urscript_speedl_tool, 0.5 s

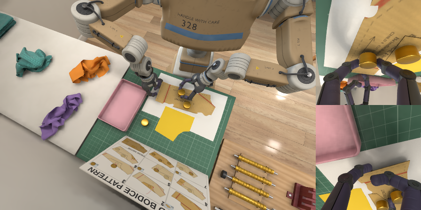R -65 722 331, 16 98 -9, 66 -4 75, 0, tips 0 0 146, 0 11 108. L 74 717 327, -61 79 -5, 15 4 -99, 28, tips 0 22 145, 0 -23 146. Base. Camera 1522, -7 94 34, 100 7 0

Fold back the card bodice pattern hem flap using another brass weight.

speedl(in_tool([-0.005, 0.000, 0.004, 0.00, 0.00, 0.00]), a=5) # right
rq_move(255) # right
set_thumb([0.000, 0.000, 0.000]) # right
set_index([0.000, 0.000, 0.000]) # right
speedl(in_tool([0.002, 0.000, 0.003, 0.00, 0.00, 0.00]), a=5) # left
rq_move(228) # left
set_thumb([0.000, 0.000, 0.000]) # left
set_index([0.000, 0.000, 0.000]) # left
set_base([0.000, 0.000, 0.000])
